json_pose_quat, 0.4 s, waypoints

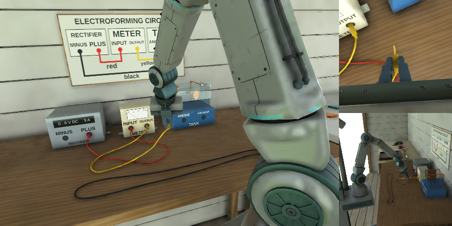R 536 -39 82, 36 -23 -90, -54 -84 0, 11. Base. Camera -65 273 347, 84 -45 -31, -48 -87 -5
{"arm": {"position": [0.536, -0.039, 0.082], "rotation": [0.061, 0.937, -0.272, 0.212], "gripper": 0.011}, "base": [0.000, 0.000, 0.000]}

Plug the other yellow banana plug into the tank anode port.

{"arm": {"position": [0.568, -0.151, 0.055], "rotation": [0.024, 0.970, -0.111, 0.216], "gripper": 0.000}}
